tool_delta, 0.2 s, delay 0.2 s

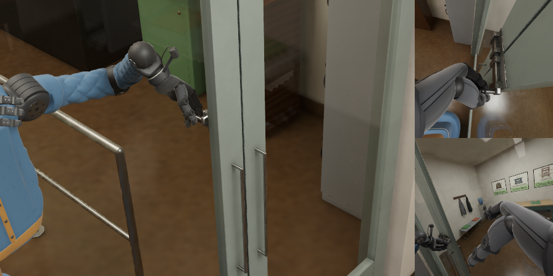R -493 777 1270, 65 51 57, 75 -32 -57, 96, tips 17 -13 122, 29 106 123, 6 107 125, -18 107 121. L -96 1018 1555, 36 65 -67, -43 -52 -73, 2, tips 17 -38 123, 24 -57 124, 6 -56 123, -13 -54 121. Camera 2415, -3 57 82, 100 6 0

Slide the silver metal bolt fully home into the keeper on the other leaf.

R503497502500500500500 L499497489501500499498t500499500i500500500m500500500r500500500
